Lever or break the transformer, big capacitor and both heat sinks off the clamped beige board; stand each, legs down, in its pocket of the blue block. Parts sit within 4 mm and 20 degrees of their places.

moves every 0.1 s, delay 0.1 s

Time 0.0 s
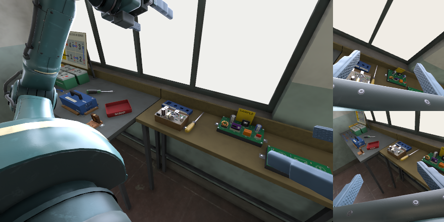C535 R547542289459535584590500544110e607579210 L489506373560537571580471448110e412546334 E544535

hold
R500498500 L500498500
R500492500e500492500 L500492500e500492500
R500484500e500484499 L500484500e501485501
R500478500e500478500 L500478500e499477499
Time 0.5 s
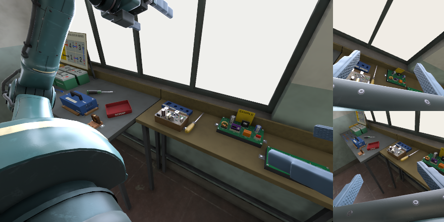C535 R547541289459535584590500544110e607579211 L489505373560537571580471448110e412546333 E544535

R500474500e501475503 L500474500e494469495
R500475500e501476503 L500474500e495470496
R500479500e500479501 L500479500e499478499
R500480500e500480500 L500480500e500481500
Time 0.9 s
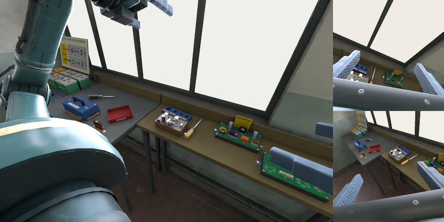C535 R547540289459535584590500544110e607578212 L489504373559537571580471448110e410544332 E544535

R500480500e500480500 L501480500e501481501
R500481500e500481499 L500480500e501482501
R500481500e500481499 L500481500e501481500
R500483500e499482498 L500483500e504486503
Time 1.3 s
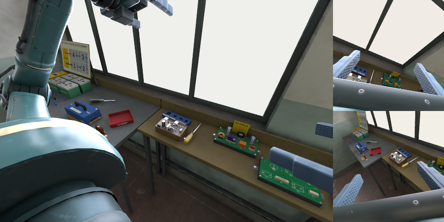C535 R547540289459535584590500544110e607578212 L489504373560537571580471448110e410544332 E544535

R500489500e498488495 L500489500e508495506
hold
hold
hold
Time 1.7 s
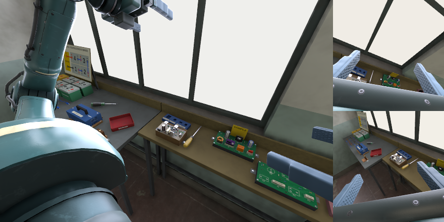C535 R547542289459535584590500544110e607579210 L490506373560537571580471448110e412547334 E544535

hold
hold
hold
B501503500
B502508500
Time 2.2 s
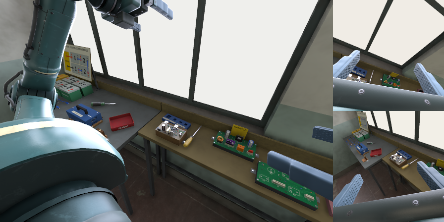C535 R547542289459535584590500544110e607579210 L489506373560537571580471448110e412546334 E544535

B503513500
B504518500
B506522500
B507525500
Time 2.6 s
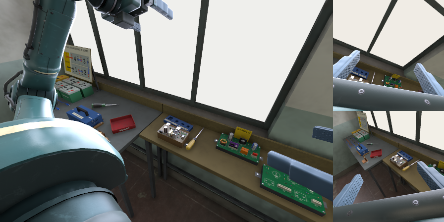C535 R547542289459535584590500544110e607579209 L489506373559537571580471448110e413546333 E544535

B507528500
B507531500
B508533501
B509535501
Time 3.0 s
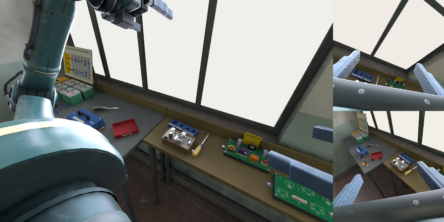C535 R547542289459535584590500544110e608579209 L489506373559537571580471448110e413546332 E544535

B510536500
B510536500
B509536500
B509536500
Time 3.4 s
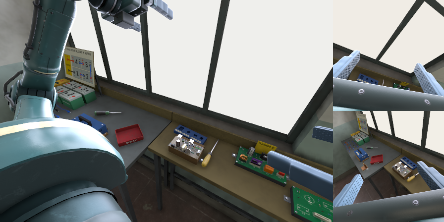C535 R547542289459535584590500544110e608579208 L489506373559537571580471448110e413546332 E544535

B509535500
B509534500
B508531500
B507528501
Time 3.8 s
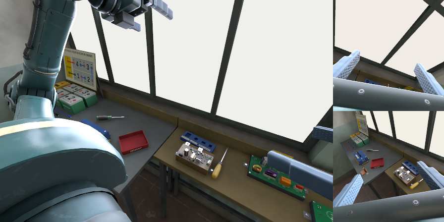C535 R547542289459535584590500544110e608579209 L489506373559537571580471448110e413546332 E544535

B506525501
B505521500
B504517500
B503513500
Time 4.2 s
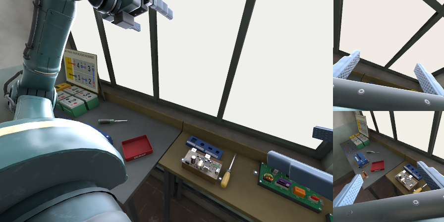C535 R547542289459535584590500544110e607579209 L489506373560537571580471448110e413546333 E544535

B502508500
hold
hold
hold
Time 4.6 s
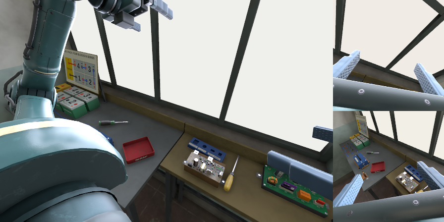C535 R547542289459535584590500544110e607579210 L489506373560537571580471448110e412546334 E544535

hold
hold
E494503
E474514
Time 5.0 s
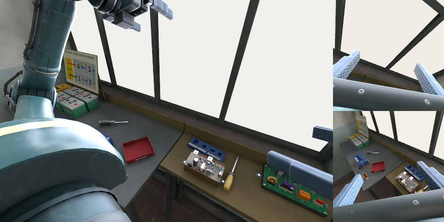C535 R547542289459535584590500544110e607579210 L489506373559537571580471448110e412546334 E544535

E445530
E420542
E414546
E430537
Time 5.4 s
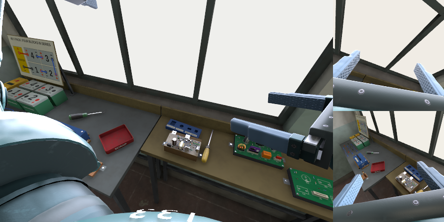C542 R531539300440535572577500564110e608576238 L455503368541537583590471469110e390544312 E530542

hold
hold
hold
hold
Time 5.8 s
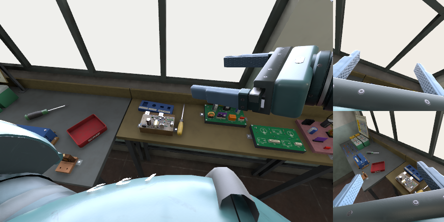C548 R517537307428535559563500577110e605574261 L430501359524537590595471486110e376542291 E519548

hold
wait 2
R499506505498502499460 L500500500496494485500
R499513511497504499460 L500500500492487469500
R498521519495506498460 L500500500489483459500
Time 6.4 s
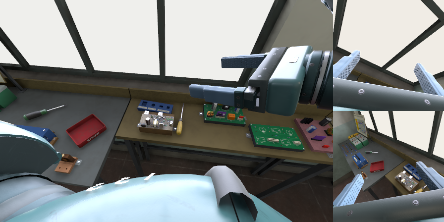C548 R516540309429537560565501576097e604575261 L429501359524537590587450498110e376542291 E519548

R498528524492508497460 L500500500488481454500
R498531527491509497460 L500500500487480451500
R498532528491509497464 L500500500487480451500
R498532527491509497500 L500500500487480451500
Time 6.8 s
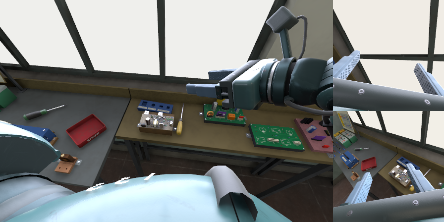C548 R516551319438546563573507568066e601577263 L429501359524537590538411526110e377543292 E519548

R498533526491510496500 L500500500487480451500
R498534524490511496500 L500500501487480451500
R498534521490511496500 L500500501487479451500e506507510
R498536517489512496500 L500500500487479451500
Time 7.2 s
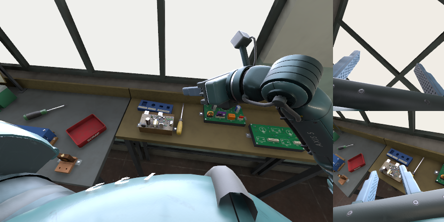C548 R515566330450559564583512554043e595579266 L429501359524537590460420544110e379545295 E519548

R498537512488512496500 L501500500487480451500
R498537507488512495500 L500500500487480451500
R498537504488513495500 L500500500487480451500
R498536504488513495500 L500500500487480451500e503503504
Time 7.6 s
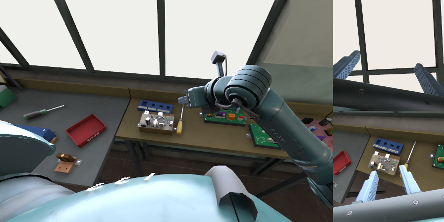C548 R513582335466573559592514536043e588581270 L429501359524537590408480533110e382547300 E519548

R498536504488513496500 L500500500487480451500
R498536505488513496500 L500500500488480453500e498500498
R498536507488513496500 L501501500489482457460
R497535509488512495500e484495511 L501507501491489473460e501503501
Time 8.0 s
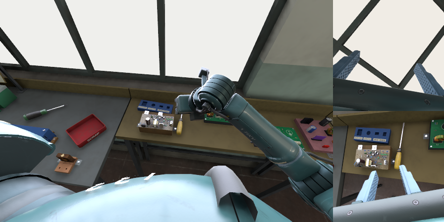C548 R513598337482585550598512514043e580584272 L429501359523537590414551501110e383548301 E519548

R497534511489511496500e488488514 L502514504493495488460
R498533513489511496500e484491513 L504526509491497494460e498507496
R498533514489511496500 L507538511487497494460e496507492
R497532514490511496500 L507545513485496493463
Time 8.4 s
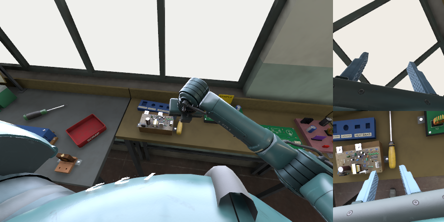C548 R511614343496593536600506495043e573581277 L431510362523545586427567485074e384550301 E519548

R497529512491510497500e479490511 L507547513484496493500
R499522510493508498500e485489510 L509547512484496492500
R500514507496505498500 L511547510484496492500
R499507503498502499500 L513547507484496492500
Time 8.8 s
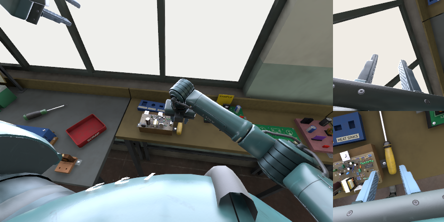C548 R511625347504597523598500481043e563577282 L435531367525561575437569464042e385557301 E519548

L513547505484496492500e500508495
L514547503484496492500e499507494
L515547500484496493500e504512498
L518547498484496492500
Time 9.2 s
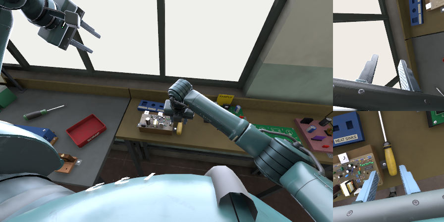C548 R510626348505597522598500480043e561577283 L441552369528575560448564444042e386563300 E519548

L519546497484495492500
L520545494484496492500
L521544491484496492500
L522542489484496492500
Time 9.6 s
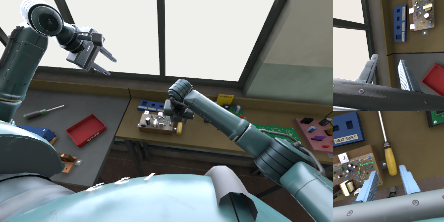C548 R510626348505597523598500480043e561577283 L449572367535584542459554426042e391571299 E519548

L522539488484496492500
L522536487484496492500
L522534486484496493500
L523532484484496493500
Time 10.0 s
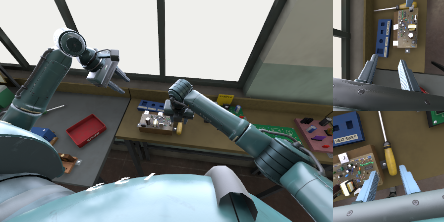C548 R510626348505597523598500480043e561577283 L459589362543587523470538413042e396580298 E519548

L523531483484496492500
L523529482484495492500
L524527481484495492500
L523525481485496492500
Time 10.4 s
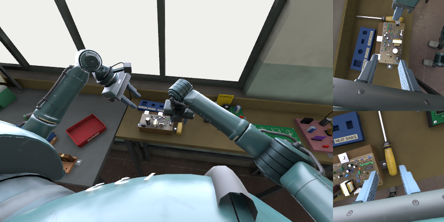C548 R510626348505597523598500480043e561577283 L469603354552585505480518404042e402588296 E519548

L521523483486497493500
L515517487489498495500
L510510492493498497500
L504504496
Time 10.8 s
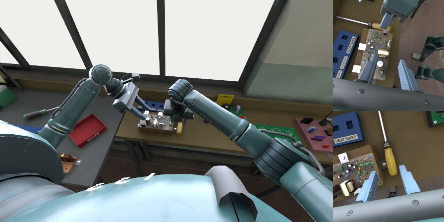C548 R510626348505597523598500480043e561577283 L477611347559580492485501401042e407594292 E519548

L501501499
hold
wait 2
R502500502502500500485
R505499506505500501500
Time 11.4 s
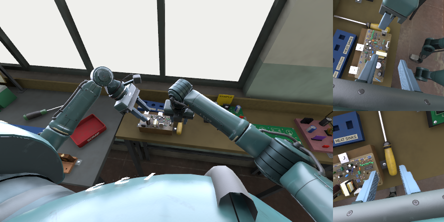C548 R510626348505597523598500480043e562577283 L478612346560580491486500401042e408595291 E519548

R509500512509500502500
R510505515511500502500 L501501500500500500496
R507516515510500501500 L504504501
R503526512507499501500e502505496 L507509503
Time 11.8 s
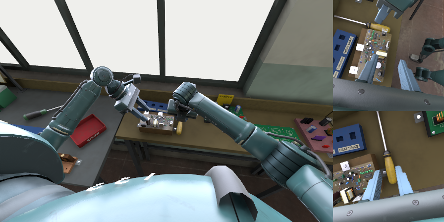C548 R514627353502593536598505480028e566580280 L478612347560580491486500401038e408595292 E519548

R501527509504500501500e500501499 L513517506500500499500
R500522507502500500500e496501500 L517524507
R498517504501500500500e494502500 L516525506
R498514502 L511523503
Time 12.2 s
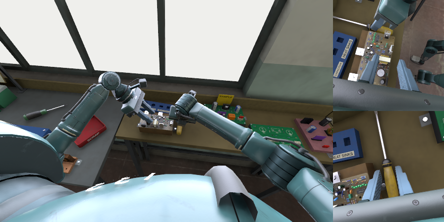C548 R514637357502591540598506481028e565580280 L483619349561579491486500401038e412597292 E519548

R498510501 L505518501
R499506500 L502513500
L500507500
hold
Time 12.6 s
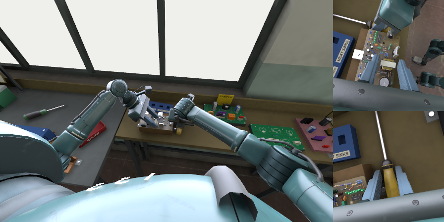C548 R513642357502591541598507481028e563581280 L486627350561579491486500401038e415599291 E519548

hold
R500500500500500500471 L500500500500499500462
hold
hold
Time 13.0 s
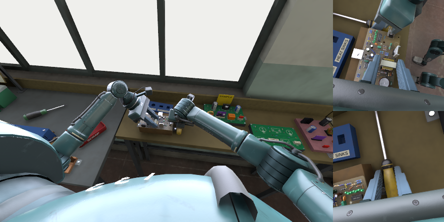C548 R513642357502591541598507481023e563581280 L486628349561579492486500401030e415599291 E519548

hold
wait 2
R501493499
R501485497
R501475490500499500500
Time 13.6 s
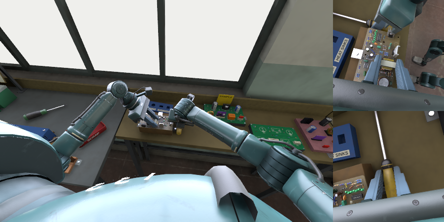C548 R513641357502591541598507481022e564581280 L486628349561579491486500401029e415599291 E519548

R499469481499498500500
R498476467499497500500 L500499501501500500500
R497488454498496500500
R496495447497495500500
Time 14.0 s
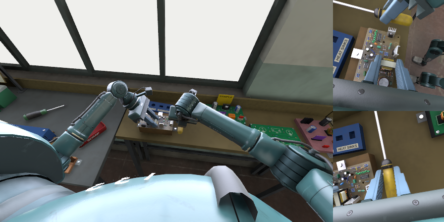C548 R513630348500591541598507484022e572580279 L486628349561579492486500401029e415599291 E519548

R496497447497495500500
R495498447497495500500
R495498446497495500500
R494497447497495500500
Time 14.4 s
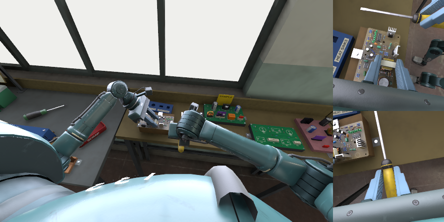C548 R511628326497593538599507491022e580584272 L486628349561579492486500401029e415599291 E519548

R491497448497495500500e506503493
R480497455496495499500e494497506
R467497463496494499500e480491518
R458497475496494500500e469487525
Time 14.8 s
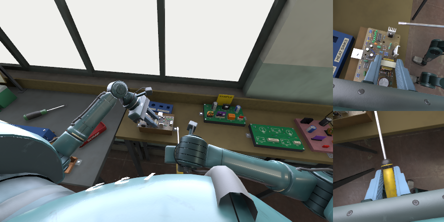C548 R506626304494594534600507498022e582586269 L486628349560579492486500401029e415599291 E519548

R458498486496496500500e465487524
R467499494497497500500e470493515
R479499497498498500500
R490500498
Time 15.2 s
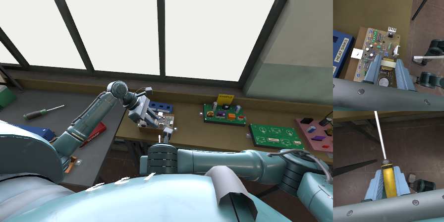C548 R490625297493596528600506505022e569581278 L486628349561579492486500401029e415599291 E519548

hold
R500500500
hold
R500500502
R500500507
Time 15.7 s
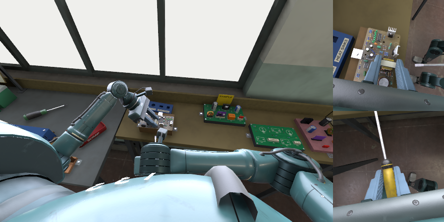C548 R487625296493596528600506505022e566581279 L486628349561579492486500401029e415599291 E519548

R499499513
R499499519
R498500522
R498500518500500501500
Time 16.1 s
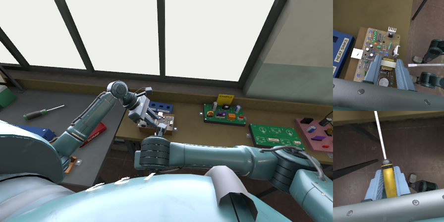C548 R487625301493596527600506505022e566580280 L486628349561579492486500401029e415599291 E519548

R499501512
R500504506
R500506503
R500506502
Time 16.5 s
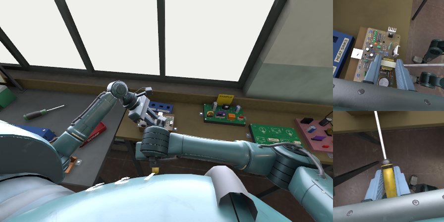C548 R486626307492596527600507505022e565579281 L486628349560579492486500401029e415599291 E519548

R500503503
R500502505
R499500507
R499497505498500500500
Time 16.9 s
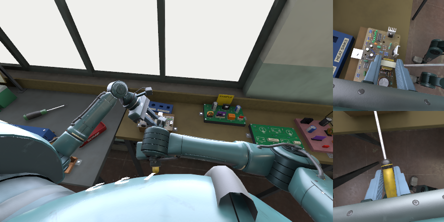C548 R486628309492596528600507505022e565579281 L486628349560579492486500401029e415599291 E519548

R500493503495500500500
R500489503492500499500
R500487504490500499500
R500488503491500499500 L500501500
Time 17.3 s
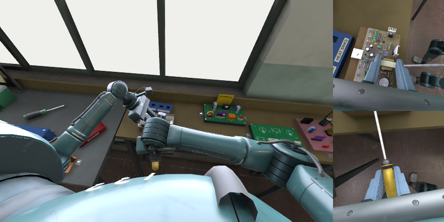C548 R486625310492598520600507505022e564578282 L486628349561579491486500401029e415599291 E519548

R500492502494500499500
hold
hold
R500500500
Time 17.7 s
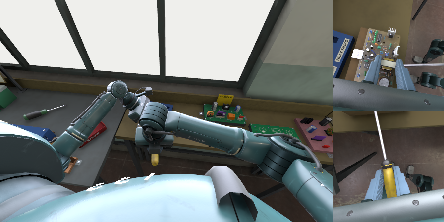C548 R486621312494599511600506505022e561576284 L486628349561579492486500401029e415599291 E519548

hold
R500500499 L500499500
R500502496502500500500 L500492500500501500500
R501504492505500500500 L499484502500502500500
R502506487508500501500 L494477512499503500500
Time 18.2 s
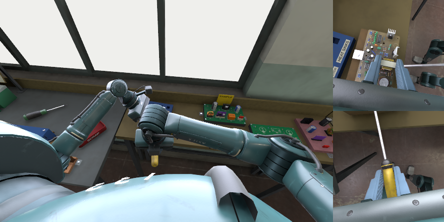C548 R486622310494599513600506505022e562576283 L486625350561579492485501401029e415599291 E519548

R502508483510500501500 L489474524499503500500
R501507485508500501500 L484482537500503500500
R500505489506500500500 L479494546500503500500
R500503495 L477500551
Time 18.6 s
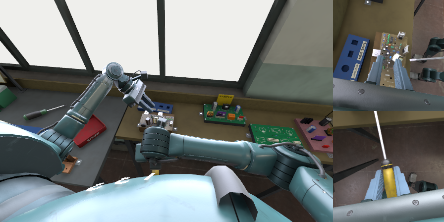C548 R487625304492596526600507505022e565579281 L481617362560579488481500402018e417593301 E519548

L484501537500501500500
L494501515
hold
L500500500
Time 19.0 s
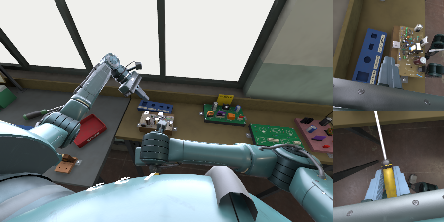C548 R487625303493596527600506505022e566580280 L475617374560579487479499402000e421586311 E519548

hold
hold
L501500498500499502527
L502501496500499505500
L504502494501498510500
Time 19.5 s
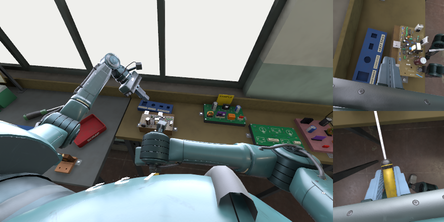C548 R487625303493596527600506505022e566580280 L475617374559579487480499402004e421586310 E519548

L506501492501497513500
L506501490501496515500
L506501489501496517500
L506501489501496518500
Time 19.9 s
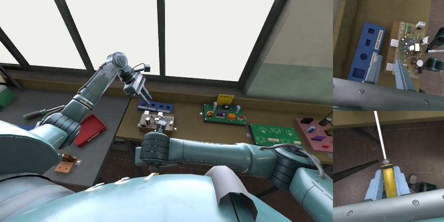C548 R487625303493596527600506505022e566580280 L478618370541591491485497401027e422586311 E519548

L507501489501496517500
L507501488500496517500
L506501488500496517500
L506501489501496517500e511493509
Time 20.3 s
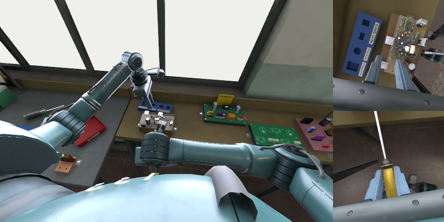C548 R487625303493596527600506505022e566580280 L480618366520598494492496400027e425585313 E519548

L506500489501496517500e509489512
L505501488501496517500e511488512
L506502488501496517500e515490511
L507503488501496517500e519491510
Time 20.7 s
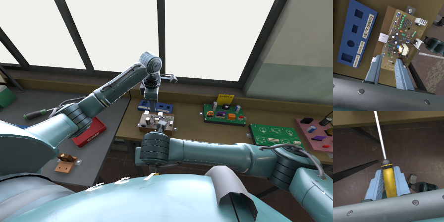C548 R487625303493596527600506505022e566580280 L483619361494600496499496400027e430582317 E519548

L507504487500496517500e518487512
L507505488501496516500e516481514
L505505490501496515500e516480514
L504505492500497511500e513485510
